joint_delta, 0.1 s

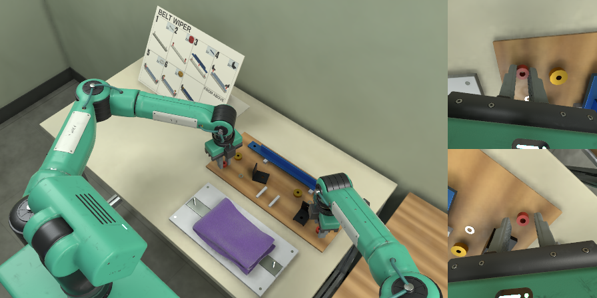R joints 106 32 -121 93 -77 68 -81, 629 -180 23, 0 0 -100, -70 -72 0, 37. L joints 89 38 -96 95 -92 83 -48, 618 187 21, 0 0 -100, 97 -26 0, 19. Torso joints 585. Base. Camera 20 -370 1131, 45 42 -79, 67 -74 -1

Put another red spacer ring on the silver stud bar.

R493499498499494493502500 L524503515506521528500481 B500500500
